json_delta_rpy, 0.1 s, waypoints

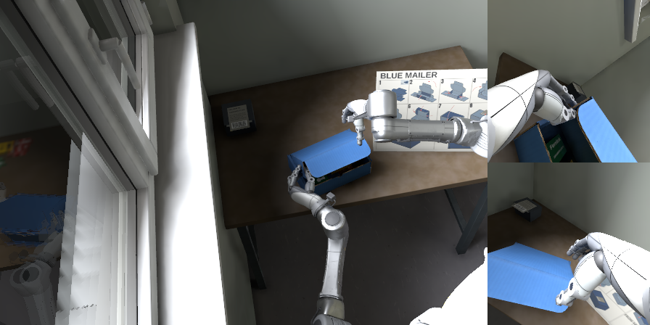R 728 -156 1038, -3 19 -98, 93 -34 -10, 88, tips 10 -1 134, 25 103 136, 6 103 136, -11 104 132. L 764 26 930, 77 -63 -10, -62 -78 6, 4, tips 17 -40 135, 26 -59 137, 6 -60 136, -12 -60 131. Base. Camera -17 508 2373, 53 -19 -82, -54 -83 -15

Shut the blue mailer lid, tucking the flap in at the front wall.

{"right": {"position": {"x": 3.5, "y": 51.4, "z": -35.0}, "rotation": {"roll": -6.0, "pitch": 8.1, "yaw": 10.6}, "grip": 0.86, "thumb": {"thumb_x": -0.2, "thumb_y": -1.5, "thumb_z": -0.1}, "index": {"index_x": 0.0, "index_y": -0.1, "index_z": 0.0}, "middle": {"middle_x": 0.0, "middle_y": -0.2, "middle_z": 0.0}, "ring": {"ring_x": 0.0, "ring_y": -0.2, "ring_z": 0.0}}, "left": {"position": {"x": -0.1, "y": 0.0, "z": -2.1}, "rotation": {"roll": 0.1, "pitch": 0.1, "yaw": -0.6}, "grip": 0.00, "thumb": {"thumb_x": 4.0, "thumb_y": -8.0, "thumb_z": -2.0}, "index": {"index_x": -2.3, "index_y": 9.4, "index_z": -3.3}, "middle": {"middle_x": 0.2, "middle_y": 3.9, "middle_z": -1.7}}, "base": {"forward": 0.4, "left": 0.0, "turn_left": 0.0}}
